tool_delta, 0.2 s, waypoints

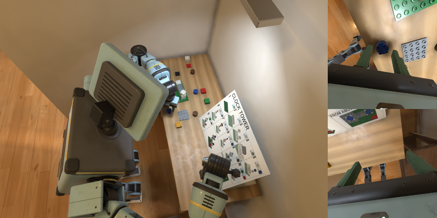R 164 912 176, 0 100 0, 13 0 -99, 110. L 2 1074 617, 1 100 -1, 94 -1 -35, 46. Base. Camera 1116, -2 87 50, 100 3 0

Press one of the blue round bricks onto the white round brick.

R500500500500500500500 L501500516500500500500 B500500500
